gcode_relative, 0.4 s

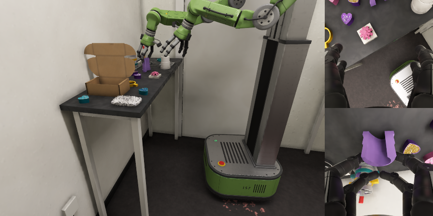R 656 -89 888, 35 -13 -93, 35 94 0, 48, tips 18 -32 146, 18 33 146, -18 8 140, -18 -8 140. L 459 34 939, 45 -20 -87, -62 -77 -15, 126, tips 18 74 147, 18 -74 147, -18 -74 147, -18 74 147. Base. Camera 403 1109 1115, 11 -90 -43, -99 -10 -3

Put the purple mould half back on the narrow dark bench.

T1 G91 G1 X-13.2 Y-27.7 Z57.8 A-0.5 B-0.5 C-12.8 S33.3
T1 M100 (middle) 0.0 0.9 0.5
T1 M100 (ring) 0.0 -1.2 1.0
